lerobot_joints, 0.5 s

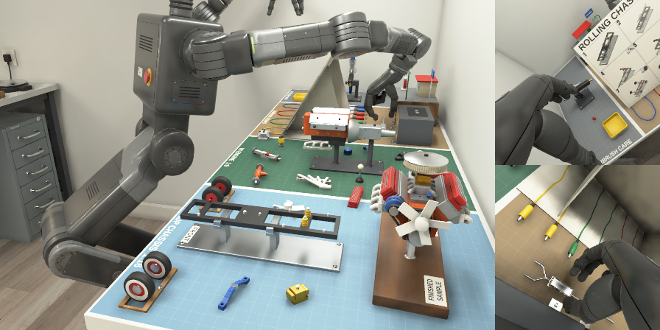R joints 109 26 -116 45 -45 92 56, 608 -244 827, 18 -9 -98, -71 68 -20, 30, tips 15 24 125, 23 70 125, 6 69 126, -10 40 66, -21 39 60. L joints 111 45 -54 76 98 -99 -14, 548 254 1115, 0 0 -100, -62 78 0, 96, tips 15 12 123, 21 -106 124, 4 -106 125, -13 -107 122, -28 -104 102. Torso joints 174. Base. Camera -327 -1186 1181, 41 83 -38, 89 -45 -2
{"right_j1.pos": 109.1, "right_j2.pos": 26.1, "right_j3.pos": -115.7, "right_j4.pos": 45.5, "right_j5.pos": -45.2, "right_j6.pos": 91.5, "right_j7.pos": 56.2, "right_grip.pos": 31, "right_thumb_x.pos": 15.2, "right_thumb_y.pos": 24.4, "right_thumb_z.pos": 124.6, "right_index_x.pos": 23.3, "right_index_y.pos": 69.6, "right_index_z.pos": 125.5, "right_middle_x.pos": 6.0, "right_middle_y.pos": 69.3, "right_middle_z.pos": 125.6, "right_ring_x.pos": -10.1, "right_ring_y.pos": 39.7, "right_ring_z.pos": 65.9, "right_little_x.pos": -21.4, "right_little_y.pos": 39.1, "right_little_z.pos": 59.7, "left_j1.pos": 110.8, "left_j2.pos": 45.1, "left_j3.pos": -53.6, "left_j4.pos": 76.1, "left_j5.pos": 98.5, "left_j6.pos": -98.5, "left_j7.pos": -13.9, "left_grip.pos": 100, "left_thumb_x.pos": 15.1, "left_thumb_y.pos": 12.0, "left_thumb_z.pos": 123.1, "left_index_x.pos": 21.1, "left_index_y.pos": -105.7, "left_index_z.pos": 124.2, "left_middle_x.pos": 4.0, "left_middle_y.pos": -106.2, "left_middle_z.pos": 125.3, "left_ring_x.pos": -12.5, "left_ring_y.pos": -106.9, "left_ring_z.pos": 121.5, "left_little_x.pos": -28.1, "left_little_y.pos": -104.4, "left_little_z.pos": 102.2, "t1.pos": 174.4, "forward.pos": 0.0, "left.pos": 0.0, "turn_left.pos": 0.0}

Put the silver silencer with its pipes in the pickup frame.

{"right_j1.pos": 108.4, "right_j2.pos": 27.0, "right_j3.pos": -115.7, "right_j4.pos": 47.2, "right_j5.pos": -45.4, "right_j6.pos": 88.9, "right_j7.pos": 57.3, "right_grip.pos": 32, "right_thumb_x.pos": 15.4, "right_thumb_y.pos": 24.0, "right_thumb_z.pos": 124.5, "right_index_x.pos": 23.3, "right_index_y.pos": 69.5, "right_index_z.pos": 125.5, "right_middle_x.pos": 5.9, "right_middle_y.pos": 69.4, "right_middle_z.pos": 125.5, "right_ring_x.pos": -10.1, "right_ring_y.pos": 39.7, "right_ring_z.pos": 65.8, "right_little_x.pos": -21.1, "right_little_y.pos": 39.4, "right_little_z.pos": 59.6, "left_j1.pos": 110.8, "left_j2.pos": 45.1, "left_j3.pos": -53.6, "left_j4.pos": 76.1, "left_j5.pos": 98.5, "left_j6.pos": -98.5, "left_j7.pos": -13.9, "left_grip.pos": 100, "left_thumb_x.pos": 15.1, "left_thumb_y.pos": 12.0, "left_thumb_z.pos": 123.1, "left_index_x.pos": 21.1, "left_index_y.pos": -105.7, "left_index_z.pos": 124.2, "left_middle_x.pos": 4.0, "left_middle_y.pos": -106.2, "left_middle_z.pos": 125.3, "left_ring_x.pos": -12.5, "left_ring_y.pos": -106.9, "left_ring_z.pos": 121.5, "left_little_x.pos": -28.1, "left_little_y.pos": -104.4, "left_little_z.pos": 102.2, "t1.pos": 174.4, "forward.pos": 0.0, "left.pos": 0.0, "turn_left.pos": 0.0}
